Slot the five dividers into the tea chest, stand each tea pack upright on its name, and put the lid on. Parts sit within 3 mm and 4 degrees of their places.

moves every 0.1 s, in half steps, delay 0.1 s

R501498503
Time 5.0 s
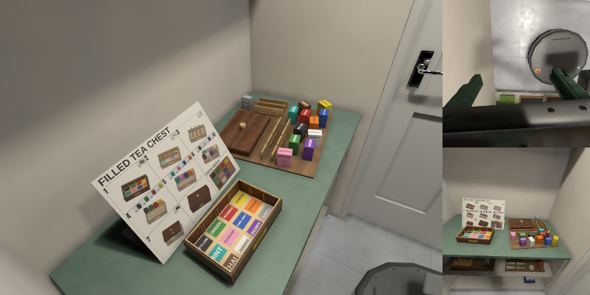C540 R568606264500600500545500589110e638500302

B502497500
B507490500
B514479500
R500500506 B522469500
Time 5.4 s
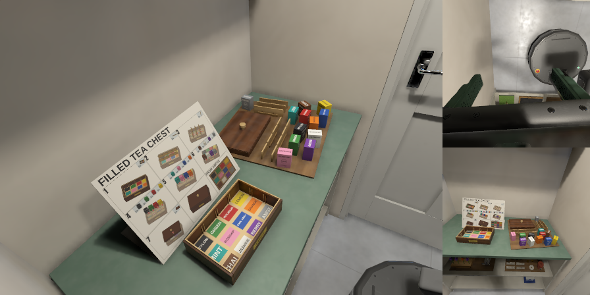C540 R568606268500600501545499589110e637499307

B528460500
B532454501
B535449501
B536447500
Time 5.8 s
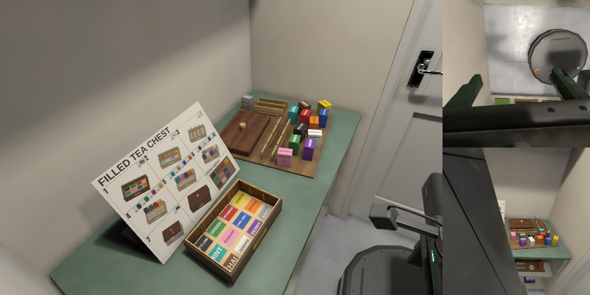C540 R565606292500600500545500589110e634500330

B536447500
B535449500
B532454500
B527461500
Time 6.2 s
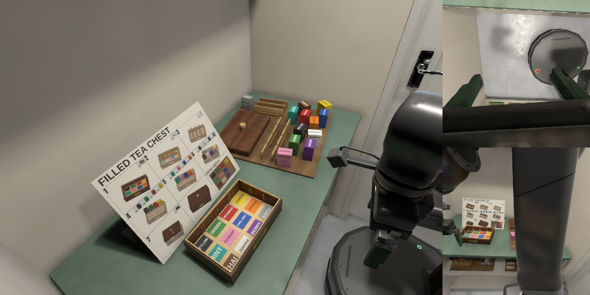C540 R561606318500600500545500589110e630500356

B522469500
B515478500
B508488500
hold
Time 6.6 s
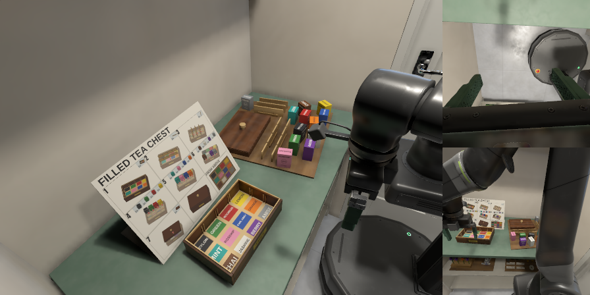C540 R559606330500600500545500589110e629500368

hold
hold
hold
hold
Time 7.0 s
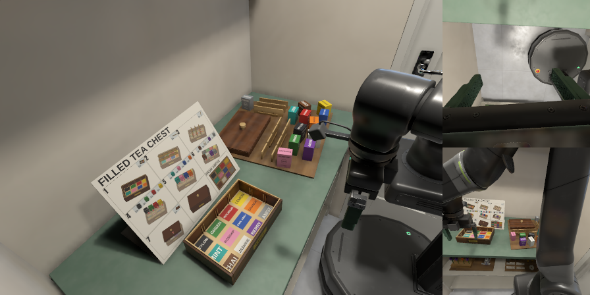C540 R559606330500600500545500589110e629500368

R499502519500494500460
R497506542500486500460
R496512575500474500460
R493518600500462500460
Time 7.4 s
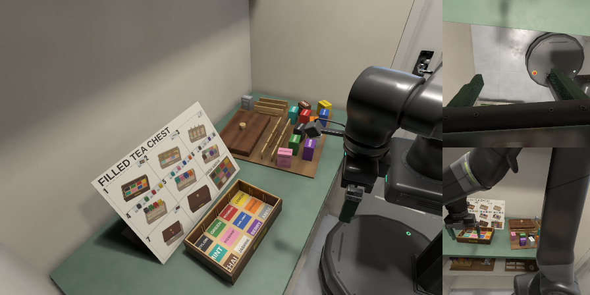C540 R558608338500600500535500594085e629499371

R492522614500458500460
R490524620500456500460
R489524622500456500460
R490524620501456503460
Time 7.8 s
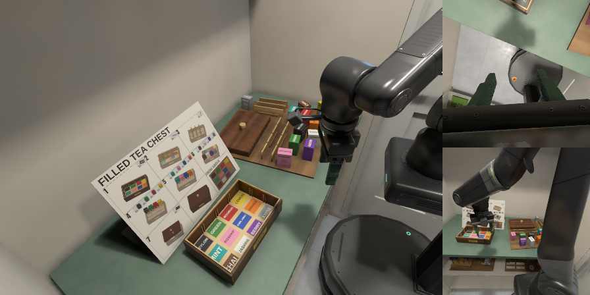C540 R556613363501600499503500600042e628498378

R491524621501454503479
R491524621502454501500
R491526622502456501500
R489526622502456501500
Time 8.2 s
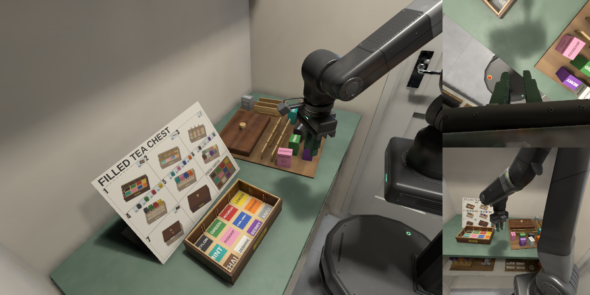C540 R554618388500600499470501596021e624499384

R490528620502456501500
R490528620502456501500
R490528620502454501500
R490530620502454501500
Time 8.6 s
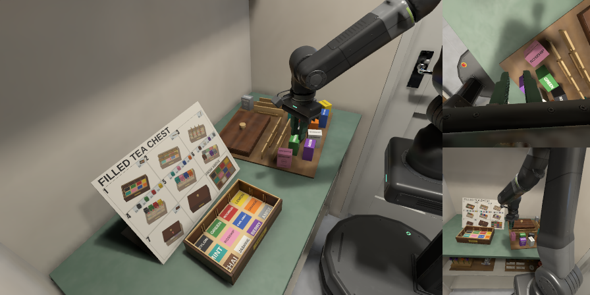C540 R552624414500600499441501581021e615502393

R490532618502456501500
R490534618502456501500
R490538614502458501500
R491542603502462501500
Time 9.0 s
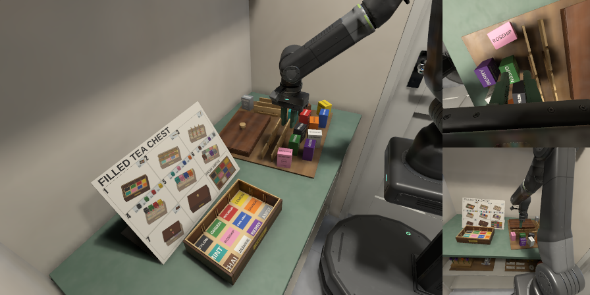C540 R550632438500600499418501558021e605507405

R496538575502472501500
R499530544502484501500
R497516518504492501500
hold
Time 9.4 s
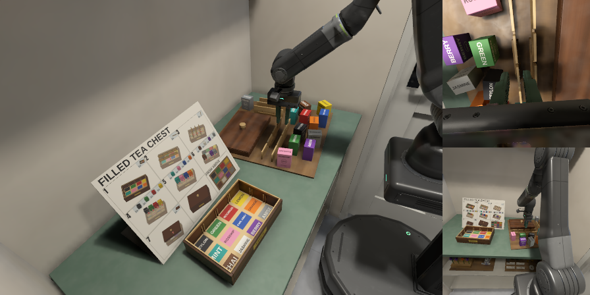C540 R549639450500600500411500545021e599512412

hold
R502498501
R502502501
R505520504
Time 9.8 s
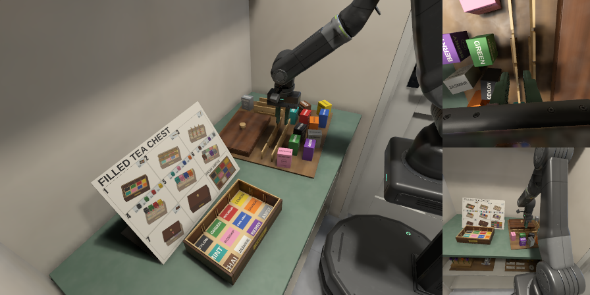C540 R549639450500600500411500545021e599512412

R507544505
R505566504
R502574501
R503562499
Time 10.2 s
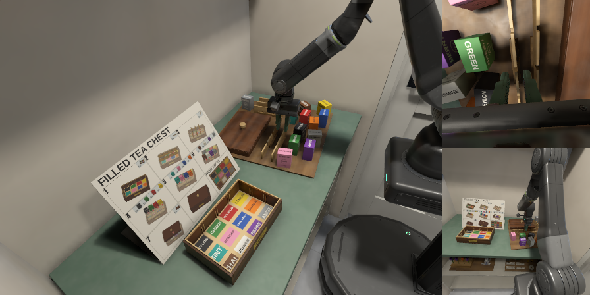C540 R549652451500600500411500545021e591518416

R503540499
R503518499
hold
hold
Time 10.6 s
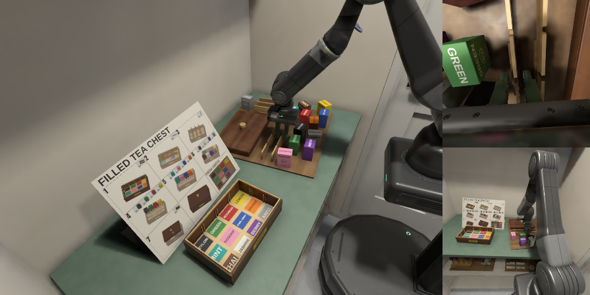C540 R549657451500600500411500545021e588521417

hold
hold
hold
R503498499
hold
hold
hold
R503498499500500500479
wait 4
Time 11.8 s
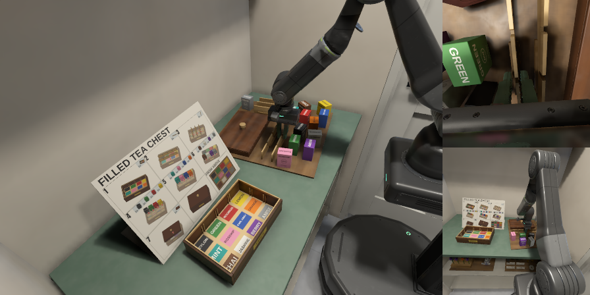C540 R550657451500600500411500545004e588521417

hold
R502490501
R502474501
R501444498
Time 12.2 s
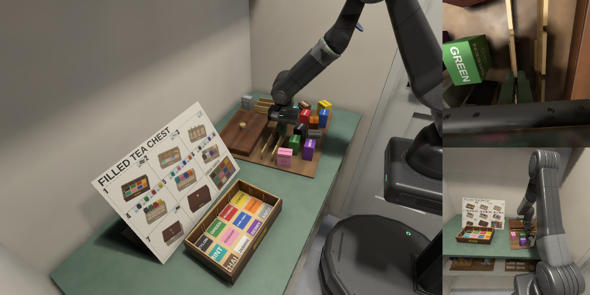C540 R550655451500600500411500545004e590520416

R501412498
R493400485
R480406463498502499500
R460428434498504499500
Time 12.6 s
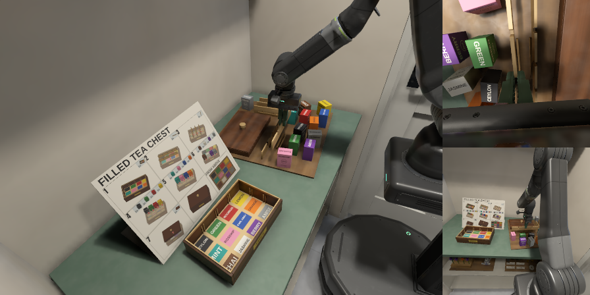C540 R548636447500600500411500546004e601511410

R445454407498506499500
R436476391499506502500
R434488386499506502500
R434492386497506501500
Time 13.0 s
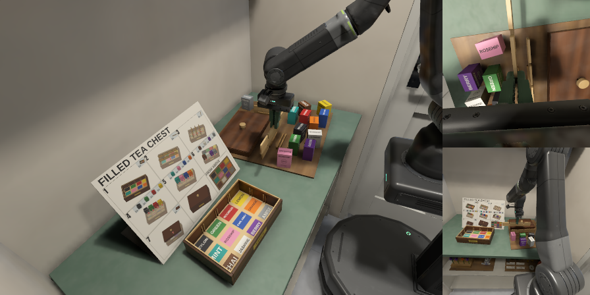C540 R534629426500600500413500550004e599510398

R434498386497506501500
R433502388497506501500
R435504388497506501500
R433506388497506501500
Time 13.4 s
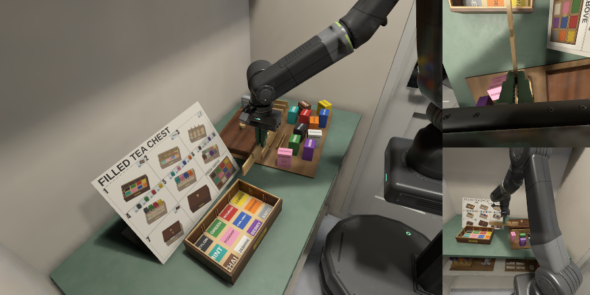C540 R520629401499600499416500554004e592514388

R435510386497506501500
R435514388497506503500
R435516388497506503500
R436520391499506502500
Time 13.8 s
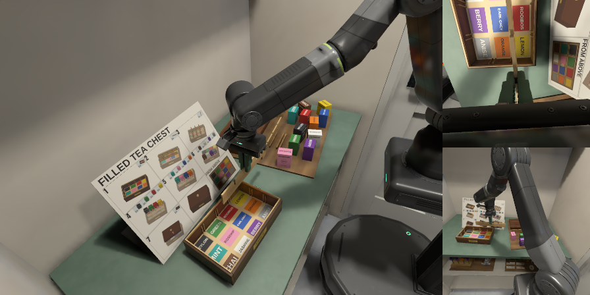C540 R505632377499600498418500557004e583522376

R437528393499506502500
R447530412497504501500
R466530443497502501500
R483522472
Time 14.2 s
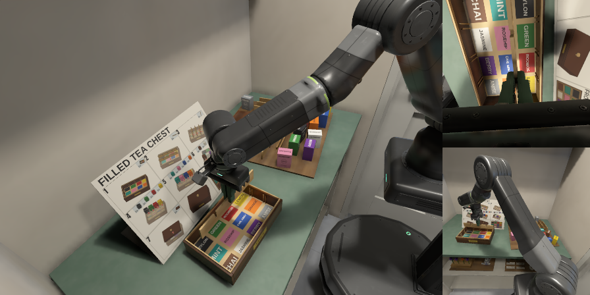C540 R494639358499600498420500560004e575533366

R495510490
hold
hold
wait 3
R503496503
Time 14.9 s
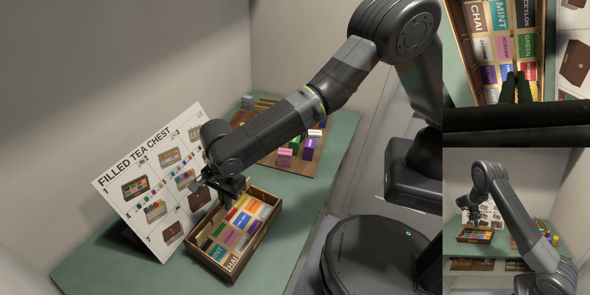C540 R493640357498600497420500560004e574534365

hold
hold
hold
R503510503
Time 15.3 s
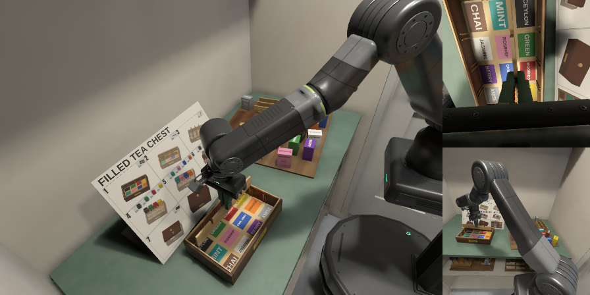C540 R493640357498600497420500560004e574534366

R502520505
R504516508
R506506507
R507506505503500499500
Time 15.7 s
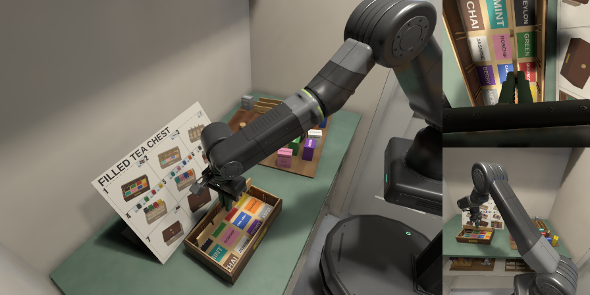C540 R493643358498600497420500560004e573535366

R504514501506500496500
R502524501
R502530501
R502534501
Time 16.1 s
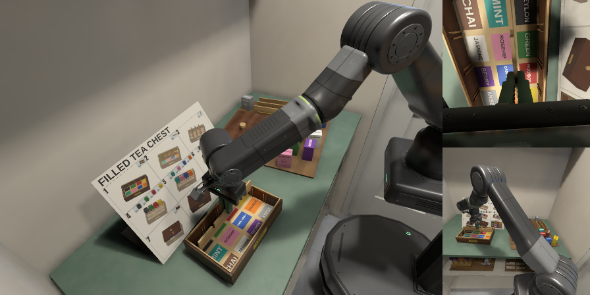C540 R493648358500600500420500560004e571538365

R502538501
R502536501
R502530501
R502518501
